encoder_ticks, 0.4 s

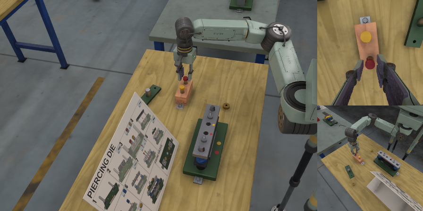R joints 78 100 -79 97 -79 99 -61, 676 -244 96, 0 0 -100, 99 -14 0, 29. Torso joints 591. Base. Camera 392 777 1048, 27 -63 -73, -95 -30 -8
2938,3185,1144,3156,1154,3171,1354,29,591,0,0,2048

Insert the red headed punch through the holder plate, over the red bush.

2938,3185,1141,3157,1151,3170,1357,0,591,0,0,2048
